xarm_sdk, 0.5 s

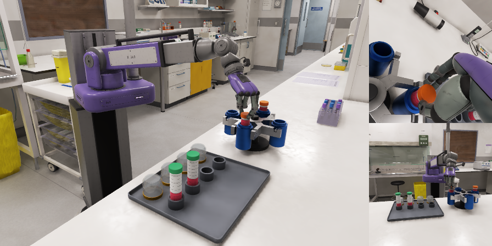R 692 259 151, 0 0 -100, 100 -6 0, 27, tips 15 26 121, 24 67 123, 6 68 123, -8 29 65, -17 31 57. Base. Camera 1284 -375 454, -78 51 -37, 55 84 0
arm.set_servo_cartesian([692.1, 259.4, 151.2, -180.0, 0.1, 86.7])
arm.set_gripper_position(246)
arm.move_thumb(14.7, 25.6, 121.5)
arm.move_index(23.7, 67.0, 123.2)
arm.move_middle(5.7, 68.1, 122.6)
arm.move_ring(-7.7, 28.9, 64.6)
arm.move_little(-17.0, 30.9, 56.8)
base.move(0.0, 0.0, 0.0)

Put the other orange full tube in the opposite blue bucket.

arm.set_servo_cartesian([691.7, 258.9, 145.8, -180.1, 0.1, 86.7])
arm.set_gripper_position(110)
arm.move_thumb(15.8, 37.0, 118.6)
arm.move_index(22.6, 60.4, 122.0)
arm.move_middle(5.6, 62.2, 120.8)
arm.move_ring(-7.9, 29.2, 63.4)
arm.move_little(-16.5, 30.9, 57.5)
